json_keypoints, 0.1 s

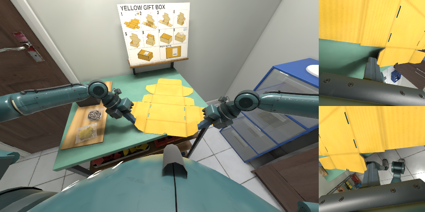R 390 -150 793, 1 49 -87, -1 -87 -49, 0. L 394 162 792, -2 -49 -87, -1 -87 49, 0. Base. Head 6 47. Camera 108 8 1217, 68 7 -73, 10 -100 0
{"right": {"points": [389.0, -209.4, 896.8, 389.9, -141.3, 797.5, 389.7, -158.7, 787.6]}, "left": {"points": [396.0, 220.5, 896.6, 393.7, 152.9, 796.9, 393.9, 170.4, 787.1]}, "base": [0.0, 0.0, 0.000], "head": [0.100, 0.822]}

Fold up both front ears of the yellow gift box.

{"right": {"points": [388.7, -186.3, 913.0, 389.9, -121.7, 811.4, 389.8, -139.4, 802.1]}, "left": {"points": [394.3, 197.1, 911.8, 392.5, 133.2, 809.8, 392.7, 151.0, 800.6]}, "base": [-0.1, -0.1, 0.000]}
